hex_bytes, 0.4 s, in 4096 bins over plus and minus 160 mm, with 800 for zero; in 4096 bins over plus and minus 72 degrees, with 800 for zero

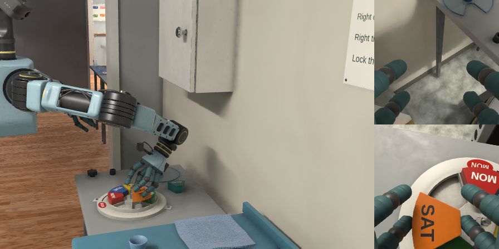R -151 552 1262, -55 76 -35, -54 1 84, 48, tips 19 -32 131, 19 32 131, -19 32 131, -19 -33 131. L -410 488 1795, 74 64 -21, -27 0 -96, 58, tips 19 37 131, 19 -37 131, -19 -37 131, -19 37 131. Base. Camera 1490, 1 26 97, 100 -3 0

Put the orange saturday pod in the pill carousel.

7AC80686680A8027F69298008008008008008008008008008008197FB8008047FD8008008007B6800800800800800800800800800800800800800800800
